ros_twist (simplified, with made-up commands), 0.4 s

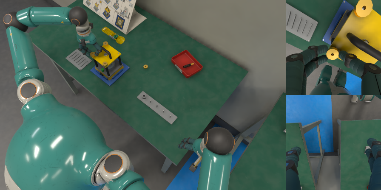R 322 -427 203, 1 1 -100, 0 100 1, 126, tips 0 -75 146, 12 74 147, -12 74 147. L 421 257 152, 0 0 -100, 45 -89 0, 21, tips 0 19 145, 12 -19 146, -12 -19 146. Base. Camera 98 -376 968, 33 31 -89, 65 -76 -2

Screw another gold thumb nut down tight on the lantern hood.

right_twist: {linear: {x: 0.000, y: 0.000, z: 0.000}, angular: {x: 0.00, y: 0.00, z: 0.00}}
right_gripper: {position: 0.126}
right_thumb: {thumb_x: 0.000, thumb_y: 0.000, thumb_z: 0.000}
right_index: {index_x: 0.000, index_y: 0.000, index_z: 0.000}
right_middle: {middle_x: 0.000, middle_y: 0.000, middle_z: 0.000}
left_twist: {linear: {x: 0.000, y: 0.001, z: 0.000}, angular: {x: -0.01, y: 0.01, z: 0.56}}
left_gripper: {position: 0.024}
left_thumb: {thumb_x: 0.000, thumb_y: 0.006, thumb_z: 0.000}
left_index: {index_x: 0.000, index_y: 0.000, index_z: 0.000}
left_middle: {middle_x: 0.000, middle_y: -0.002, middle_z: 0.000}
cmd_vel: {linear: {x: 0.000, y: 0.000}, angular: {z: 0.000}}
